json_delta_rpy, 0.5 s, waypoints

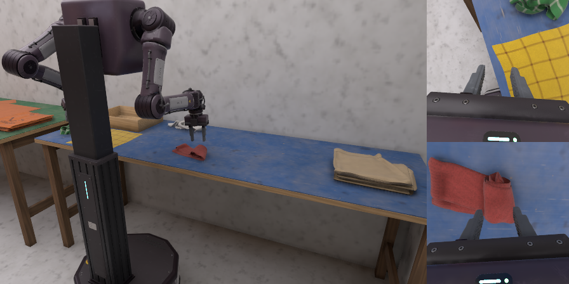R 320 -242 89, 1 -7 -100, 21 -98 7, 50. L 129 421 156, 8 46 -88, 94 -32 -8, 43. Base. Camera -863 -929 576, 84 43 -35, 45 -89 0

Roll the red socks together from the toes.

{"right": {"position": {"x": 0.4, "y": -12.0, "z": -3.5}, "rotation": {"roll": 6.3, "pitch": 1.6, "yaw": 0.8}}, "left": {"position": {"x": 0.4, "y": 0.1, "z": -0.2}, "rotation": {"roll": 0.0, "pitch": 0.1, "yaw": 0.0}}, "base": {"forward": -0.1, "left": 0.0, "turn_left": 0.0}}
